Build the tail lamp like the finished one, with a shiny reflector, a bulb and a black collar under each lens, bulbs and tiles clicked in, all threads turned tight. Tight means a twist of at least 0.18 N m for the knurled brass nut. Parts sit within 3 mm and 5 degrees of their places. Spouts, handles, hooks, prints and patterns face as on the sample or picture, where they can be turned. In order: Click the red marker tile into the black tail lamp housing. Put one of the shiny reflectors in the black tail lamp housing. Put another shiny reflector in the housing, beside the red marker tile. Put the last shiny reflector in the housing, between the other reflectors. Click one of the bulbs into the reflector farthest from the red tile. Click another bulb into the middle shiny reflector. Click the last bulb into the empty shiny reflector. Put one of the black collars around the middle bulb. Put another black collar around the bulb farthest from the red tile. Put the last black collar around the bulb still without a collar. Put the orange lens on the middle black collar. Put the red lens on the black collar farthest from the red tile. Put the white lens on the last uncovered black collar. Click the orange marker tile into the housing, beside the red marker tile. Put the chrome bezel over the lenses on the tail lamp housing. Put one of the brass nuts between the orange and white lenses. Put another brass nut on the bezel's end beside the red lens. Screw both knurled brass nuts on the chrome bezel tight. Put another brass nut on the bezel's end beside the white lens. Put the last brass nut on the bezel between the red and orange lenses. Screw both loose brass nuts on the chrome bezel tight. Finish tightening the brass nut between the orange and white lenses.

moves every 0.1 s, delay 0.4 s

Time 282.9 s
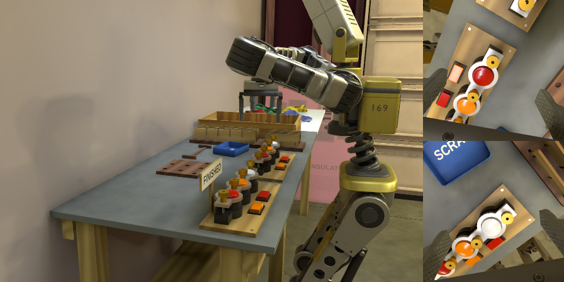C513 R554553640500600500575500566110e607503689 L542553565500600500400500506110e523500495

hold
hold
hold
hold
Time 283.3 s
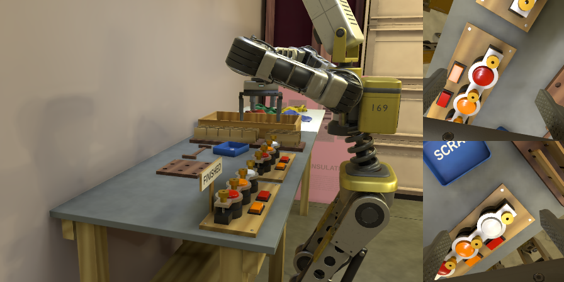C513 R554553640500600500575500566110e607503689 L542553565500600500400500506110e523500495

done
